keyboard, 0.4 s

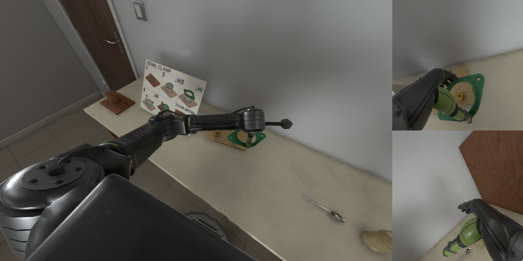R 489 183 -120, -5 37 93, 99 -6 8, 96, tips 15 -12 123, 21 106 124, 4 106 125, -13 107 122, -28 104 102. L 234 486 367, 15 99 -3, -19 0 -98, 92, tips 16 9 124, 21 -98 125, 4 -100 125, -12 -94 122, -28 -92 108. Base. Head 27 51. Camera 614, 0 78 63, 100 0 0

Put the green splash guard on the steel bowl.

R> d3 f1 s3 L> d2 r1 s2 x15 thumb -1 1 0 index 1 1 0 B -53 -73 -7.3
